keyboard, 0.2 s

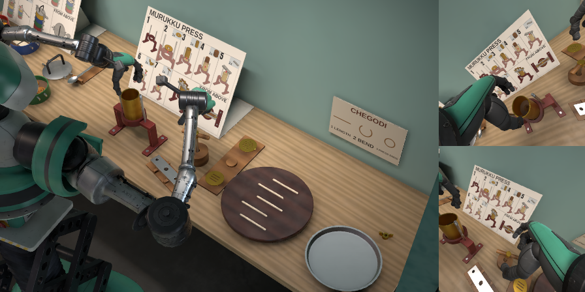R -138 1222 1246, -35 92 17, 46 0 89, 43, tips 15 7 120, 15 87 120, 6 43 74, -10 40 66, -22 39 60. L -323 1216 1371, 0 100 -2, -62 -2 -78, 62, tips 15 -8 124, 24 -85 125, 6 -85 125, -10 -40 66, -22 -40 59. Base. Camera 1445, -3 74 67, 100 4 0

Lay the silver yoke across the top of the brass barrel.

R> x1 L> r22
